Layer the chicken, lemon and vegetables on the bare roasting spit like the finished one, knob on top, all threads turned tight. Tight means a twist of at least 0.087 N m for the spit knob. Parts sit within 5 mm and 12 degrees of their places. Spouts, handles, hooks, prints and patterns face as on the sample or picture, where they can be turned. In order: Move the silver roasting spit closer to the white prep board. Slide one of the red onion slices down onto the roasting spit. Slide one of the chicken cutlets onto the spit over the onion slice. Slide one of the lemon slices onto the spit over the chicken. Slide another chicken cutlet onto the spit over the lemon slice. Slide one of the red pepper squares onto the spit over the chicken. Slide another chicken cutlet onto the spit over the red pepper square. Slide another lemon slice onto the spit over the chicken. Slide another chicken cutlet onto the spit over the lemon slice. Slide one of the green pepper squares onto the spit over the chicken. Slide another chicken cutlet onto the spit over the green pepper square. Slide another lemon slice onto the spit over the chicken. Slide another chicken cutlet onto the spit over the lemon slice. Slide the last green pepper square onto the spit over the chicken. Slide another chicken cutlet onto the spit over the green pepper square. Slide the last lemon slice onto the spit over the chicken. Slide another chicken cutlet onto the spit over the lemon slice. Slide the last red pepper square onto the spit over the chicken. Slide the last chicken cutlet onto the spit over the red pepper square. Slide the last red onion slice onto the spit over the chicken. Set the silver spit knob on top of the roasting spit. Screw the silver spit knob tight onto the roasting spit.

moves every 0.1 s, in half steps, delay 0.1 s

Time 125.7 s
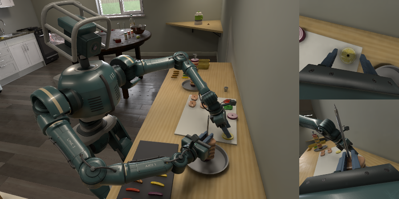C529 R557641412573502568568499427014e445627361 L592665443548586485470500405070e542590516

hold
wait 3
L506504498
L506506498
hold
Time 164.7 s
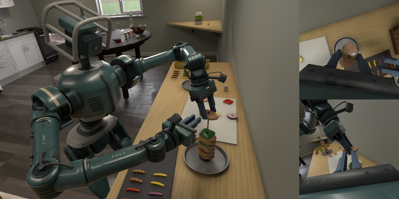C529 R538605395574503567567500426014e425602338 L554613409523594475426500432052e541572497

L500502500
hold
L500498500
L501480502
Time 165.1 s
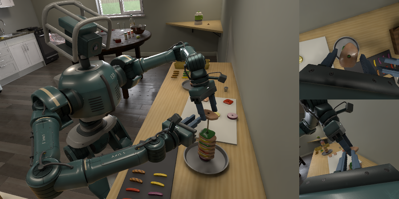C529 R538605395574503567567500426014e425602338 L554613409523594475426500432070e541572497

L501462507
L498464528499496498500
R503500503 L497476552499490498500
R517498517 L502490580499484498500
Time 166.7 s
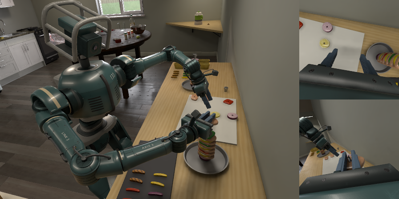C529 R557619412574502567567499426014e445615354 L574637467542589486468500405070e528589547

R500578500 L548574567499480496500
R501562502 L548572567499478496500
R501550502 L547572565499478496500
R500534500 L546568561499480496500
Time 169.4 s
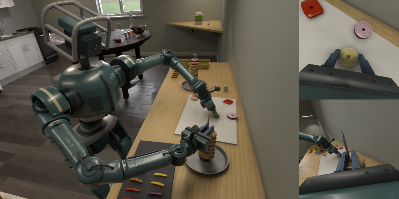C529 R557630412574502568568499426014e445622357 L592672493550586498496500400060e525594550

hold
hold
hold
R500530500
hold
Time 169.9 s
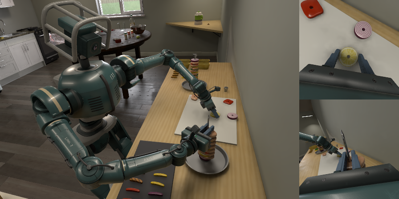C529 R557630412574502568568499426014e445622357 L592672493551586498495500400058e525594550

hold
R499508498e498486491 L502480499
R495484497e495472481 L498458491501502502500
R480460483e483462467 L487442469500512500500
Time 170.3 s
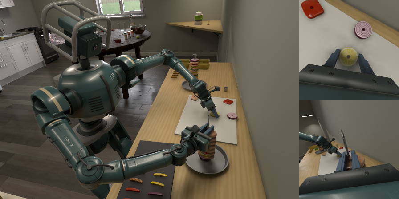C529 R557630412574502568568500426014e445621357 L592670493550586498495500400058e525594551

R463438468 L472434448500522500500
R449434454 L463430434500528500500
R442432447 L460430427500530500500
R442434447 L458432425500530500500
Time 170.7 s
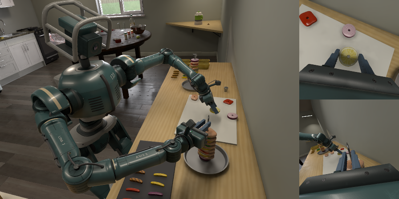C529 R548617404574504567567500426014e435610345 L586654481549586489479500402058e524592551

R447440453 L458432423500532500500
R460456465 L457434421500532500500
R475472479 L454436421500532500500
R489488491 L454436421500532500500
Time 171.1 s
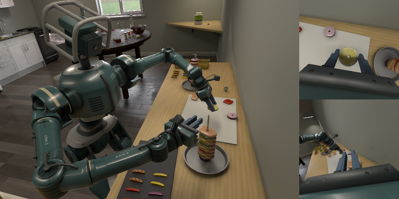C529 R538606395574504567567500426014e425603338 L577639464546586478456500410058e528589546

L457438421500532500500e525472458
L456438419500532500500e525468453
L453438419500530500500e524466448
L452442421500530503500
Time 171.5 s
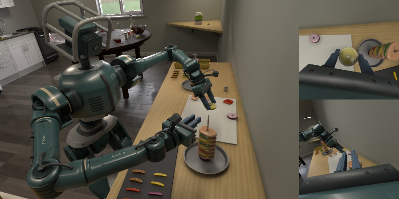C529 R538605395574503567567500426014e425602338 L567626446539586468436501423058e534582536

L452440418498532501500
L456446422500530500500
L459452430500526500500
L469464448500520500500
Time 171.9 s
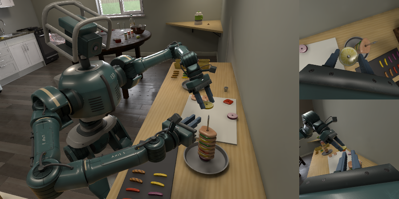C529 R538605395574503567567500426014e425602338 L557613429530587460420500440058e538576523

L481478469500512500500
L493490485
L497500497498502501500
L500502500
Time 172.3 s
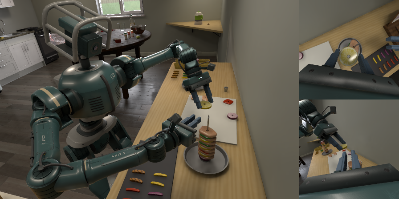C529 R538605395574503567567500426014e425602338 L554609423527587458416500446058e539574519

hold
hold
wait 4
L498498501
L497498503
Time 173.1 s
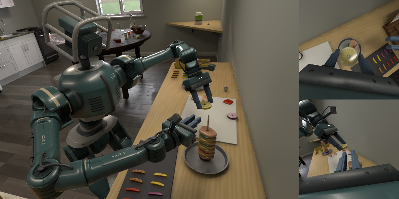C529 R538605395574503567567500426014e425603338 L554609423527587458416500446058e539575520

hold
L500500500
hold
L500500497
L500500482
L503502463
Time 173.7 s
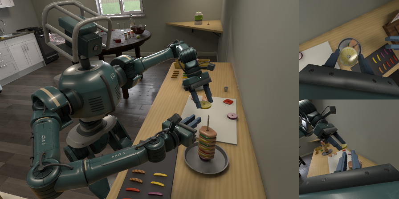C529 R538605395574503567567500426014e425603338 L553609423527587458416500446058e539574520

L503502448e507488452
L502502443e505484446
L501506455
L503510469
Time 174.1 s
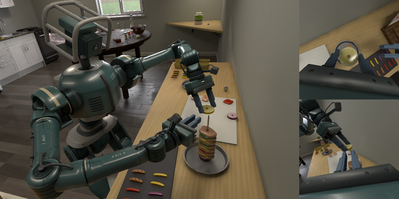C529 R538605395574503567567500426014e425602338 L554609413526587458416500446058e540572510

L501514486
L502514496
hold
hold
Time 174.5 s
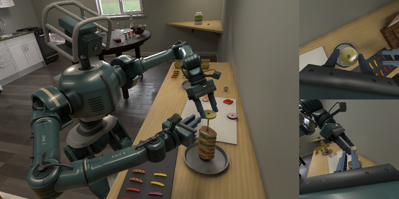C529 R538605395574503567567500426014e425603338 L555612409527587458416500446058e541573506

L498500501
hold
L500500500500500500508
L500502500
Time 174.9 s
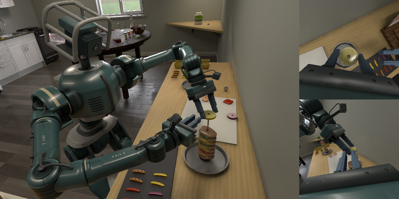C529 R538605395574503567567500426014e425603338 L554612409527587458416500446058e541573506

hold
L500502500
L500498500
L501480502
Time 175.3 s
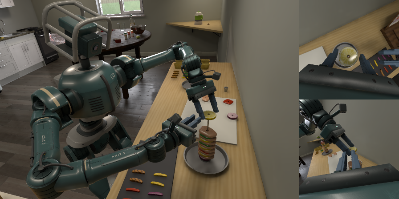C529 R538605395574503567567500426014e425603338 L554612409527587458416500446066e541573506

L507462505
L522462520502504499500
R503500503 L542474541503508500500
R518498516 L554492564501512502500
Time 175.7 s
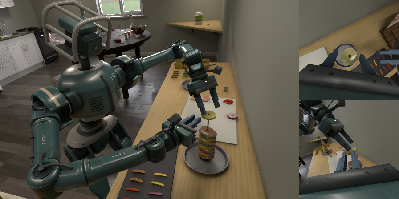C529 R538605395574503567567500426014e425603338 L558606412526587458415500448066e540572510

R538498533 L555506584501514502500
R555498553 L541522596503514503500
R566498563 L527536600504514502500
R564502558 L513544599504516502500e473530586
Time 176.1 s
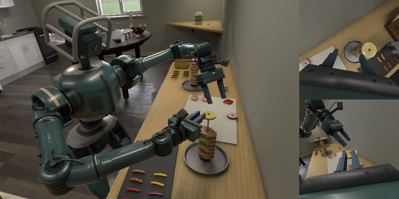C529 R547604403574503568568500426014e437602345 L568608431520588457410500457066e537579527

R554510549 L505548600504516502500e465530586
R533524530 L503550600504514502500e460530583
R516540513 L503552600504514502500e458532574
R505552503 L501550598504516502500
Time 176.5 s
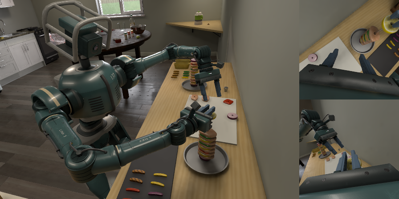C529 R557608412574504568568500426014e446606352 L569619453515589457405500468066e529586545

R500560500 L501550598504516502500
R500570500e496544511 L504552601503516500500
R500574500e496546514 L504550601503516500500
R500560500e496538514 L503550600506514500500
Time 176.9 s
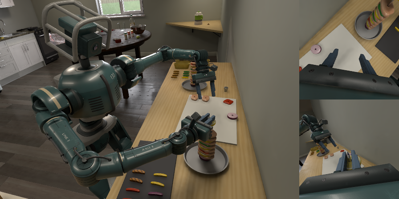C529 R557621412574503567568500426014e445615354 L569630475509590458402500479066e517592558

R500540500e498526510 L503550600506514500500
R500522500e498512504 L504550601506516500500
L504550601503516500500
L504552598503514500500
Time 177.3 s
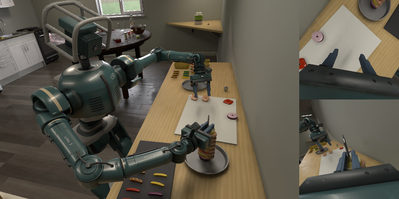C529 R557628412574503567568500426014e445619356 L569639494505591460401500489066e509594564

L504552601506514500500
L504550598506516500500
L504550598504516499500e478506511
L504550598504516499500e485508507
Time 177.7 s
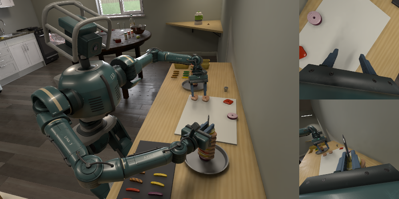C529 R557628412574503568568500426014e445619356 L569652519499593462400500502066e501595569

L505550600504514499500e493506504
L504548596504514499500e498502501
L504542588503514500500e503504497
L502532564503510500500e503502497
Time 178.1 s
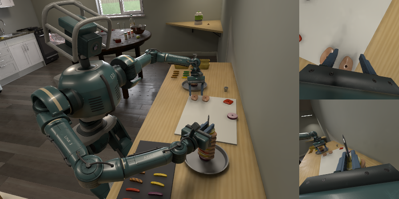C529 R557628412574503567568500426014e445619356 L570661538496593464401500511066e500596570

L504520539502506499500
L501510517
L501502504
hold
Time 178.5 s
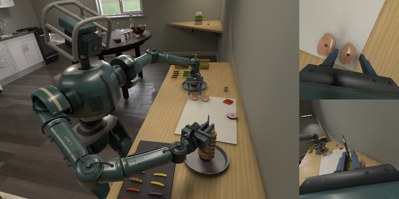C529 R557628412574503568568500426014e445619356 L570666548494594465401500517066e501596569

hold
hold
L502516499500498500497
L502530499
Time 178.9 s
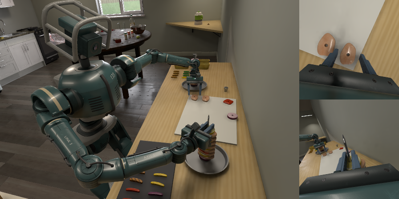C529 R557628412574503568568500426014e445619356 L570666548494594466401500517066e501596569

L502530499500500500497
L502520499
L503510500500500500497
L500504500
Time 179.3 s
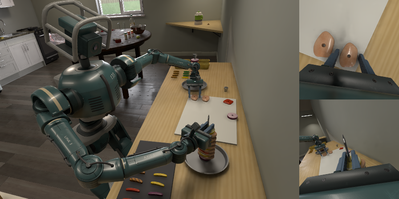C529 R557628412574503568568500426014e445619356 L570672548495594466401500516060e502596568

L500502500500500500497
hold
L501500502502498499497
hold
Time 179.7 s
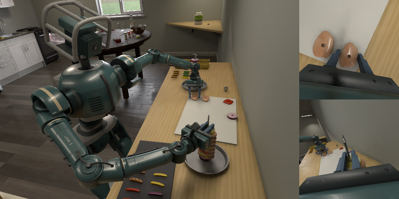C529 R557628412574503568568500426014e445619356 L570672548495594466401500516051e502596568

R499502498 L500500500500500500497
R496486495
R488468489 L500498497
R472452476 L500480497500500500496
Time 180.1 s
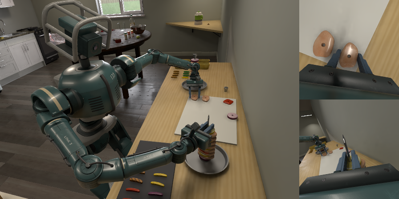C529 R557626412574503567568500426014e444616354 L570672548495594466401500516051e502596568

R458448462 L498458491500500500509
R449444452 L494448471500494500500
R445444450 L490448448500488500500
R447446453 L486444428500484500500e479506510
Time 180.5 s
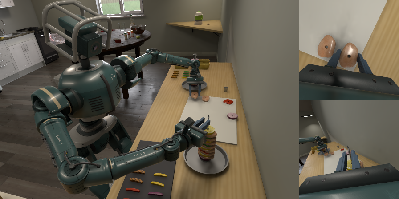C529 R549616404574504567567500426014e437610346 L570665545496594466401500514051e500596570

R452452459 L485442416498480501500
R466466471 L484444412498480501500
R480480483 L484446409500480503500
R492492494 L485450411500480500500
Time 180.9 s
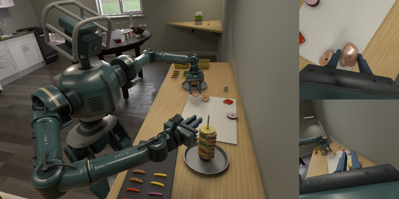C529 R538606395574504567567500426014e425603338 L566651525501594466400500498051e497596571

L485450408500480500500
L484452409498480501500
R502500499 L483456408498480501500
L483458405500480500500
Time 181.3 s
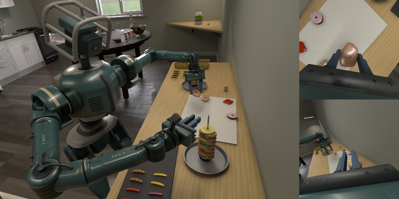C529 R538605395574503567567500426014e425603338 L563640505506594466401500483051e502594568

L484458406500480500500
L483460405498480501500
L483464405498480501500
L484464404500480500500
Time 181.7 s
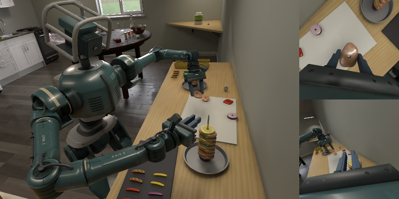C529 R538605395574503567567500426014e425603338 L560631484511594468405500469051e514592561

L484464404500480500500
L483464405500480500500
L483464405500480500500e559474427
L483462402500478500500e557464418
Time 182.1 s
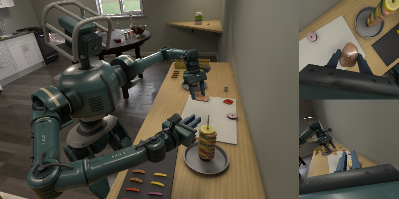C529 R538605395574503567567500426014e425603338 L557625466515594470410500457051e524589551

L483462405499478498500e550466414
L481464403497480500500e543466409
L484466406498480501500e535464408
L485466411500482500500
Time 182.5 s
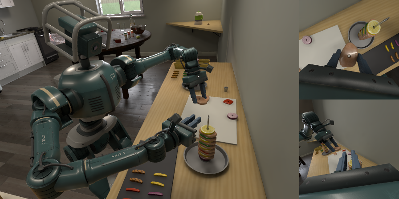C529 R538605395574503567567500426014e425603338 L553616442520594472419500442051e538580527

L484470419500484500500
L488478442499488498500
L493486464499492498500
L498494486
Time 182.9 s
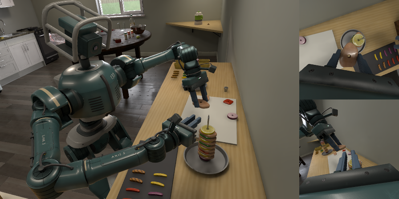C529 R538605395574503567567500426014e425603338 L551610427523594475425500434051e540575514

hold
hold
L500500500
hold
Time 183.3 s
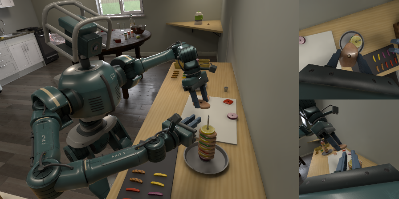C529 R538605395574503567567500426014e425603338 L550609425524594475426500433051e541575512

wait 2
L505500481
L511500460
L513502444
L514502439
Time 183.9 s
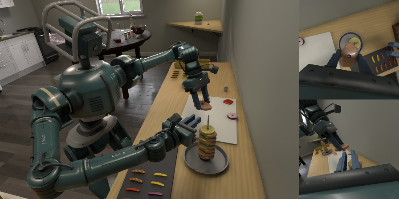C529 R538605395574503567567500426014e425603338 L552609421523594475426500433051e541574508

L512504448
L509508464
L506512482
L502514496
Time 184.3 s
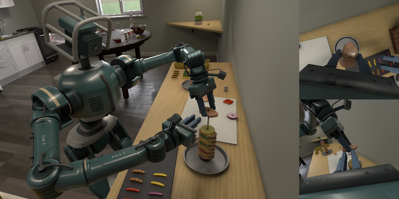C529 R538605395574503567567500426014e425603338 L554611410523594475426500433051e541574497

L500510500
hold
hold
hold
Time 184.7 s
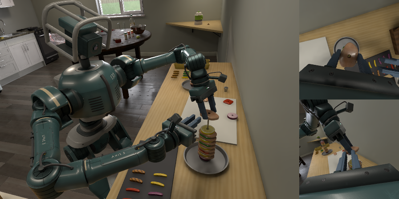C529 R538605395574503567567500426014e425603338 L555613409524594475426500433051e541575497

L500500500500500500515
L500502500
hold
L500498500
L500480503
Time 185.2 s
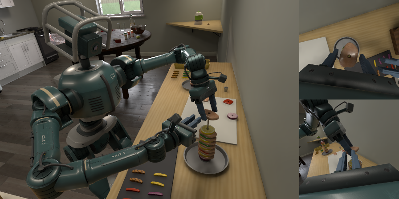C529 R538605395574503567567500426014e425603338 L555613409524594475426500433066e541575497

L502462506500498500500
L515462524500492500500
R501500502 L530474545499484498500
R516500516 L546484571499476498500e498494559
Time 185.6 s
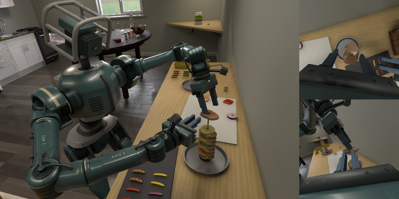C529 R538605395574503567567500426014e425603338 L558606415526594476431500428066e541572501

R533498530 L554490586499472498500
R550496547 L557500593497470497500
R562498555 L558508595497468497500
R563502557 L559518592497468497500
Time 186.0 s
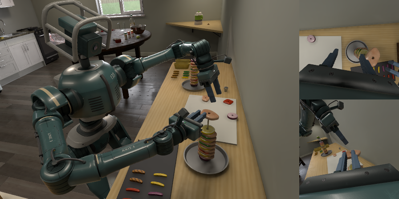C529 R546604402574503568568500426014e433602342 L568605432531593480446500416066e540573512

R555506550 L557526590497468497500
R540516535 L555534587500470497500
R522526520 L554542586500470497500
R509536508 L551550583500468497500
